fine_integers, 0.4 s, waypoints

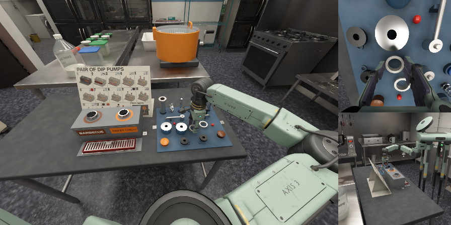R 671 23 835, 1 0 -100, 92 39 0, 45. Base. Camera 235 25 1335, 69 22 -69, 30 -95 0
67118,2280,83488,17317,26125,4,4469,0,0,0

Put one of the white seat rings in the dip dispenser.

66561,4035,89739,17313,26127,10,3648,-2,1,0
